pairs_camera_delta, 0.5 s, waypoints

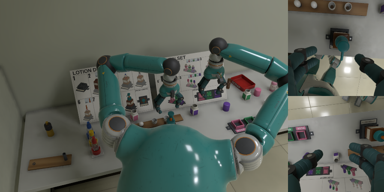R 304 -16 1231, 3 77 64, -98 16 -14, 48, tips 0 -33 145, 12 32 146, -12 32 146. L 111 51 1244, 1 71 70, 96 -21 19, 69, tips 0 44 145, 12 -42 146, -12 -42 146. Base. Camera 1058, -3 -78 -63

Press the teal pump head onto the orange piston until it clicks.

R: position x=+0 y=+1 z=+0 grip=+1 thumb thumb_x=+0 thumb_y=+0 thumb_z=+0 index index_x=+0 index_y=+0 index_z=+0 middle middle_x=+0 middle_y=+0 middle_z=+0 | L: position x=-26 y=-2 z=-37 rotation rx=+4.3 ry=-1.1 rz=+1.2 grip=+1 thumb thumb_x=+0 thumb_y=+1 thumb_z=+0 index index_x=+0 index_y=-1 index_z=+0 middle middle_x=+0 middle_y=-1 middle_z=+1 | base forward=+0 left=+0 turn_left=+0.0
